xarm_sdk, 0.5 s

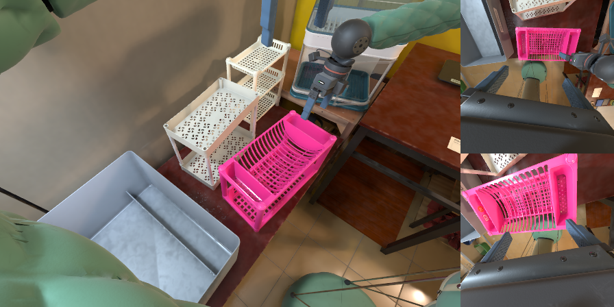R 656 -99 424, -5 23 -97, 19 -95 -24, 110. L 636 83 723, 0 0 -100, 0 -100 0, 110. Base. Camera 350 377 904, 51 -27 -82, -51 -86 -3
right.set_servo_cartesian([655.7, -98.5, 423.9, -166.2, 0.2, 11.6])
right.set_gripper_position(850)
left.set_servo_cartesian([636.2, 82.9, 722.9, -179.9, 0.1, 0.0])
left.set_gripper_position(850)
base.move(0.0, 0.0, 0.0)

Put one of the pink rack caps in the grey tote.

right.set_servo_cartesian([656.1, -79.3, 409.3, -166.1, 0.2, 11.9])
right.set_gripper_position(541)
left.set_servo_cartesian([623.0, 93.7, 693.5, -179.8, 0.2, 1.0])
left.set_gripper_position(541)
